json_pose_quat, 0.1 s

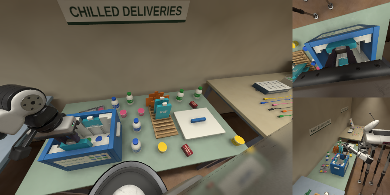R 505 175 276, 1 1 -100, 23 97 1, 30. Base. Camera 246 -32 660, 66 -28 -70, -39 -92 0
{"arm": {"position": [0.505, 0.175, 0.276], "rotation": [0.005, 0.117, 0.993, 0.005], "gripper": 0.030}, "base": [0.000, 0.000, 0.000]}

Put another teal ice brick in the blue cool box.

{"arm": {"position": [0.505, 0.175, 0.240], "rotation": [0.000, 0.117, 0.993, 0.005], "gripper": 0.021}}
